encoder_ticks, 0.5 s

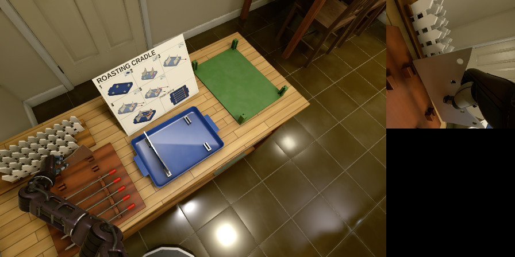R joints 36 17 -11 55 -29 -63 26, 595 -384 879, -15 -54 -83, 91 -41 10, 0, tips 12 33 105, 20 45 106, 5 45 105, -8 34 51, -17 33 46. Torso joints 771. Base. Camera 104 -372 1695, 12 -40 -91, -91 -41 6
2453,2236,1922,2673,1720,1326,2347,0,12,33,105,20,45,106,5,45,105,-8,34,51,-17,33,46,771,0,0,2048

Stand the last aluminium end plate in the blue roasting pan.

2235,2387,1987,3158,1968,1224,2080,0,13,44,101,18,40,103,4,40,103,-8,35,48,-18,34,44,771,0,0,2048
